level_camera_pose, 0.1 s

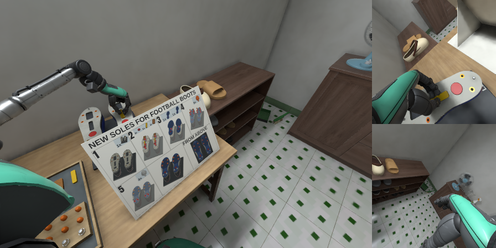R 463 4 208, 0 100 0, 34 0 94, 96, tips 15 -12 123, 21 106 124, 4 106 125, -13 107 122, -28 104 102. L -306 410 505, -14 99 -10, -82 -17 -55, 3, tips 15 -37 124, 24 -54 125, 6 -55 124, -10 -42 56, -22 -42 51. Base. Head 20 39. Camera 555, -3 70 71, 100 4 0
R616501302500600500534500594096t500500500i500500500m500500500r500500500l500500500 L424603376486599490418483445003t500500500i500500500m500500500r500500500l500500500 B500500500 E500500

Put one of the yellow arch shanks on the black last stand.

L423603376486599490418483445000t501489497i499503499m500504498r500499500
